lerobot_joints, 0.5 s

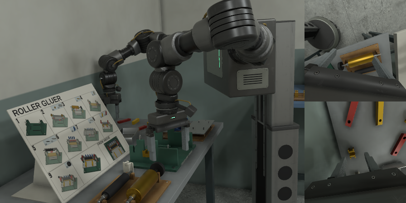R joints 95 45 -122 73 -64 11 53, 570 -462 67, 0 0 -100, -93 38 0, 55. L joints 119 62 -128 129 -72 3 92, 390 400 162, 0 0 -100, 88 48 0, 110. Torso joints 751. Base. Camera 526 1366 527, -9 -97 -21, -99 11 -7
{"right_j1.pos": 95.4, "right_j2.pos": 44.8, "right_j3.pos": -122.3, "right_j4.pos": 73.4, "right_j5.pos": -63.6, "right_j6.pos": 11.4, "right_j7.pos": 52.5, "right_grip.pos": 50, "left_j1.pos": 118.8, "left_j2.pos": 61.6, "left_j3.pos": -128.0, "left_j4.pos": 129.0, "left_j5.pos": -72.1, "left_j6.pos": 2.7, "left_j7.pos": 91.8, "left_grip.pos": 100, "t1.pos": 751.4, "forward.pos": 0.0, "left.pos": 0.0, "turn_left.pos": 0.0}

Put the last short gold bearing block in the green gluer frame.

{"right_j1.pos": 94.6, "right_j2.pos": 44.7, "right_j3.pos": -122.2, "right_j4.pos": 73.4, "right_j5.pos": -63.0, "right_j6.pos": 10.7, "right_j7.pos": 52.6, "right_grip.pos": 50, "left_j1.pos": 118.8, "left_j2.pos": 61.6, "left_j3.pos": -128.0, "left_j4.pos": 128.9, "left_j5.pos": -72.1, "left_j6.pos": 2.7, "left_j7.pos": 91.8, "left_grip.pos": 100, "t1.pos": 751.5, "forward.pos": 0.1, "left.pos": 0.0, "turn_left.pos": 0.0}
